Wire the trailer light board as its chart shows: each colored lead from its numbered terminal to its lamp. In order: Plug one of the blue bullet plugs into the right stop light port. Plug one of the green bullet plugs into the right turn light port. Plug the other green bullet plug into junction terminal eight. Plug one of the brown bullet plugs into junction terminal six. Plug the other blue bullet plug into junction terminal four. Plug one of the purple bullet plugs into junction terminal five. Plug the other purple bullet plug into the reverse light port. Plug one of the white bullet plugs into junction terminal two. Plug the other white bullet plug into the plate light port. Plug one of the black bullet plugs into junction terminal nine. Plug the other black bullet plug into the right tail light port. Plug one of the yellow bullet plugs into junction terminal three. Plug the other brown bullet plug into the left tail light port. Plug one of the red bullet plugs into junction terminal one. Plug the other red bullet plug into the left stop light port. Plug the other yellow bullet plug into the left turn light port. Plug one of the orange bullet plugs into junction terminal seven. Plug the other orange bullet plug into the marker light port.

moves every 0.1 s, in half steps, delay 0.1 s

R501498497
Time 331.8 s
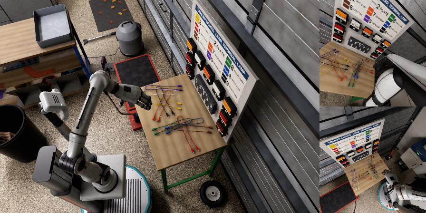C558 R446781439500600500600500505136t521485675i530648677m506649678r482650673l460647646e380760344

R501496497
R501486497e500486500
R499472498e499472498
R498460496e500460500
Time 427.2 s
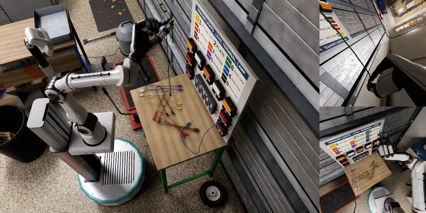C558 R498661460585458530467500594000t522552676i523581678m510564589r486561579l469560573e359724426

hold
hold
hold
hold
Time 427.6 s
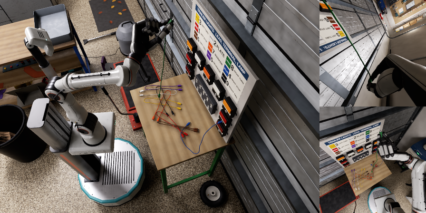C558 R498661460585458530467500594000t522552676i523581678m510564589r486561579l469560573e358724426

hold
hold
Rt502520493i503480492
hold
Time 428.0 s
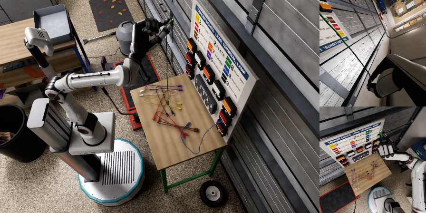C558 R498661460585458530467500594000t522552676i523581678m510564589r486561579l469560573e358724426

hold
hold
hold
hold
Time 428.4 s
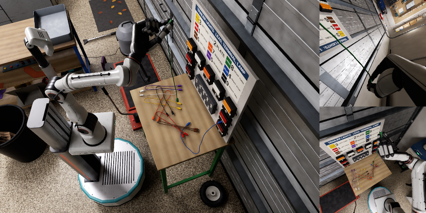C558 R498661460585458530467500594000t522552676i523580678m510564589r486561579l469560573e359724426

hold
hold
hold
hold
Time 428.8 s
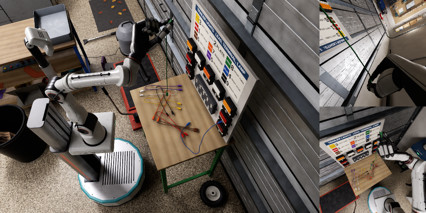C558 R498661460585458530467500594000t522552676i523580678m510564589r486561579l469560573e359724426

hold
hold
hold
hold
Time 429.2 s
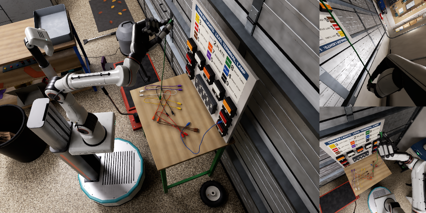C558 R498661460585458530467500594000t522552676i523580678m510564589r486561579l469560573e358724426

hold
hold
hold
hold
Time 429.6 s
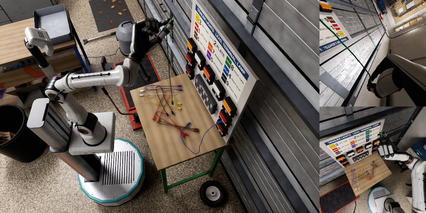C558 R498661460585458530467500594000t522552676i523580678m510564589r486561579l469560573e359724426

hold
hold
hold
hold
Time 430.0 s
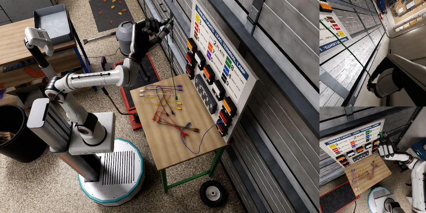C558 R498661460585458530467500594000t522552676i523580678m510564589r486561579l469560573e359724426

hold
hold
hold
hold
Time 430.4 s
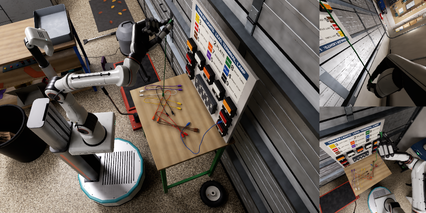C558 R498661460585458530467500594000t522552676i523580678m510564589r486561579l469560573e359724426

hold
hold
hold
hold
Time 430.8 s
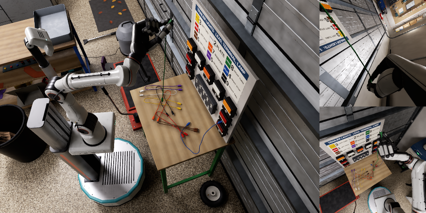C558 R498661460585458530467500594000t522552676i523580678m510564589r486561579l469560573e358724426

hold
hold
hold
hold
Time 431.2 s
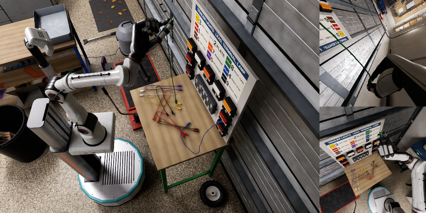C558 R498661460585458530467500594000t522552676i523580678m510564589r486561579l469560573e359724426

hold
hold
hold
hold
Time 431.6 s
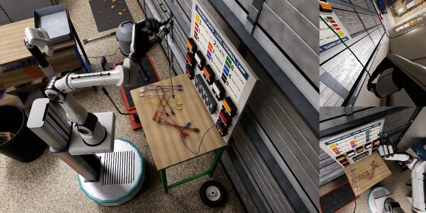C558 R498661460585458530467500594000t522552676i523580678m510564589r486561579l469560573e359724426

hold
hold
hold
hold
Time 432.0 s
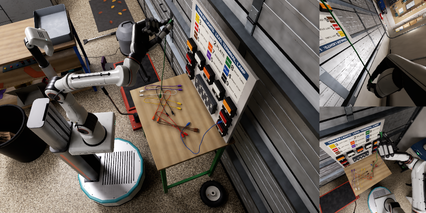C558 R498661460585458530467500594000t522552676i523580678m510564589r486561579l469560573e359724426

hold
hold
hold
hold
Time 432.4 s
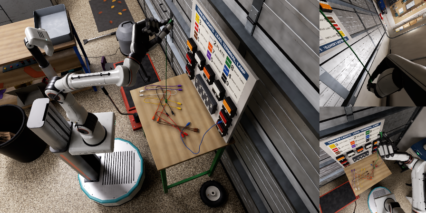C558 R498661460585458530467500594000t522552676i523580678m510564589r486561579l469560573e358724426

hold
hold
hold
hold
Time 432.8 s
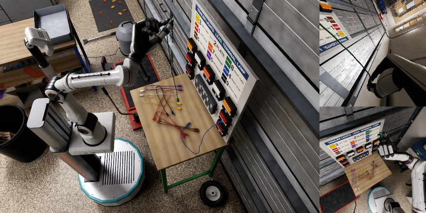C558 R498661460585458530467500594000t522552676i523580678m510564589r486561579l469560573e359724426

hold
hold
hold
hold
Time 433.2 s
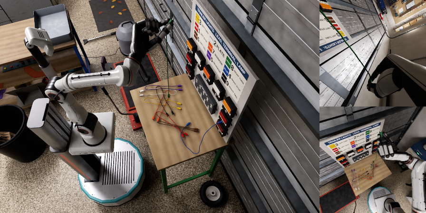C558 R498661460585458530467500594000t522552676i523580678m510564589r486561579l469560573e359724426

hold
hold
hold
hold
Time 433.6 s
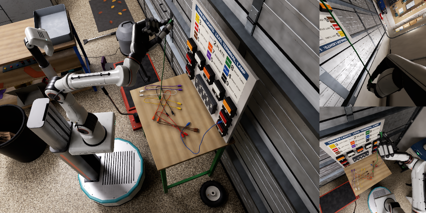C558 R498661460585458530467500594000t522552676i523580678m510564589r486561579l469560573e359724426

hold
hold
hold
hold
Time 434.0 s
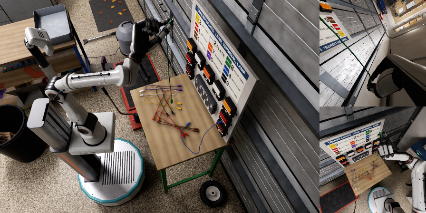C558 R498661460585458530467500594000t522552676i523580678m510564589r486561579l469560573e359724426

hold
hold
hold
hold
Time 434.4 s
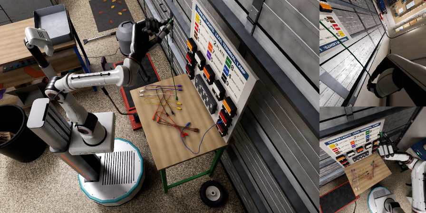C558 R498661460585458530467500594000t522552676i523580678m510564589r486561579l469560573e359724426

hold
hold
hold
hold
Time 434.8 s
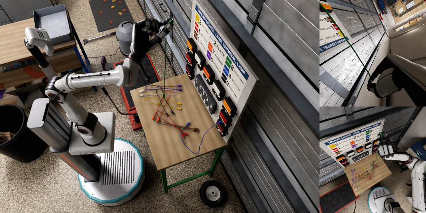C558 R498661460585458530467500594000t522552676i523580678m510564589r486561579l469560573e359724426

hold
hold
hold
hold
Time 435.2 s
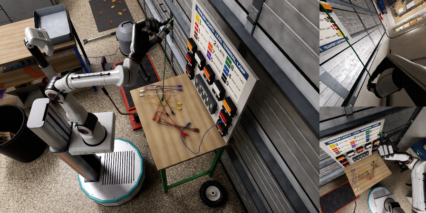C558 R498661460585458530467500594000t522552676i523580678m510564589r486561579l469560573e358724426

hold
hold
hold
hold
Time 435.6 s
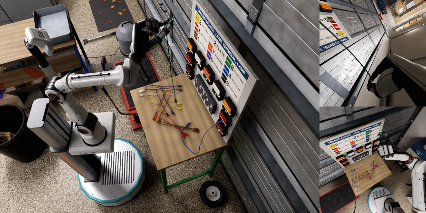C558 R498661460585458530467500594000t522552676i523580678m510564589r486561579l469560573e359724426

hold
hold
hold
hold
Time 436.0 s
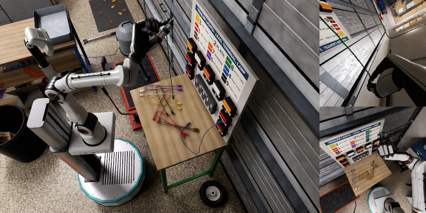C558 R498661460585458530467500594000t522552676i523580678m510564589r486561579l469560573e359724426

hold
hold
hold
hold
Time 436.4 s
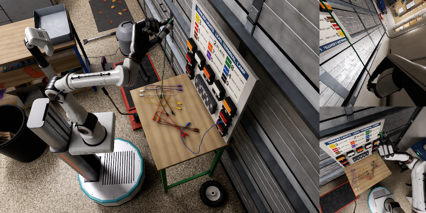C558 R498661460585458530467500594000t522552676i523580678m510564589r486561579l469560573e359724426

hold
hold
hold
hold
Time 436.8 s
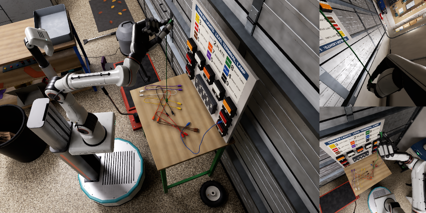C558 R498661460585458530467500594000t522552676i523580678m510564589r486561579l469560573e358724426

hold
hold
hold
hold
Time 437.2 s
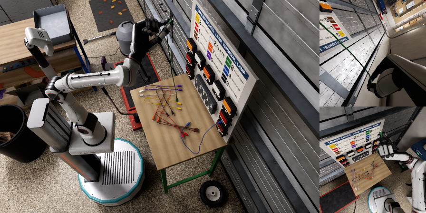C558 R498661460585458530467500594000t522552676i523580678m510564589r486561579l469560573e359724426

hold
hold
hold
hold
